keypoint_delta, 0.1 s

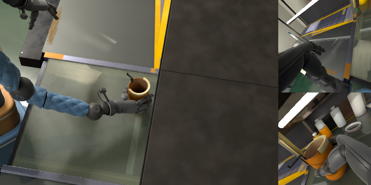R 60 1633 1087, 45 28 85, 89 0 -46, 87, tips 16 -4 124, 29 103 125, 6 97 125, -17 96 121. L -356 1497 1356, 0 100 0, -81 0 -59, 96, tips 17 13 122, 29 -106 123, 6 -107 125, -18 -107 121. Camera 1713, 3 83 55, 100 -4 0

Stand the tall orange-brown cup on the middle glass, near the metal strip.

R489499503510500492484501509t503516502i499492502m500498500r500499500 L500500500500500500500500500
